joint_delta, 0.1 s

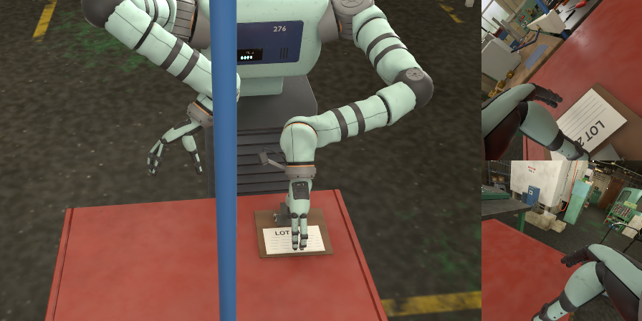R joints 126 57 -119 126 -142 115 -31, 478 -243 148, 44 -7 -90, -1 -100 7, 81, tips 13 -10 103, 17 86 105, 4 90 106. L joints 87 33 -79 93 68 -87 112, 572 3 37, 2 -4 -100, -100 1 -2, 81, tips 12 7 104, 18 -87 105, 3 -87 105. Torso joints 200. Camera 1402 -209 909, -78 9 -63, 11 99 0

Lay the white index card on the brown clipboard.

R504502500502501501498500t500500500i500504498m500499500 L533523510534507486524500t501504499i500498499m500497500 T498
